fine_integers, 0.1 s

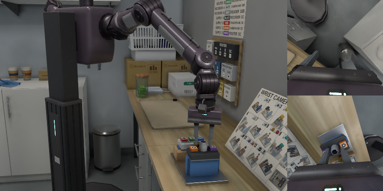R -34 -753 884, 1 0 -100, -49 87 0, 36. L 410 421 976, 0 0 -100, 0 100 0, 110. Base. Camera -873 -1238 1284, 72 66 -24, 68 -74 0
-3352,-75322,88374,-7950,30328,28,3610,41041,42094,97552,1,-31397,-4,11000,0,0,0

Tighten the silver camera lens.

-3274,-75303,88393,-14330,27897,68,3610,41031,42090,97554,0,-31400,2,11000,-1,1,-1
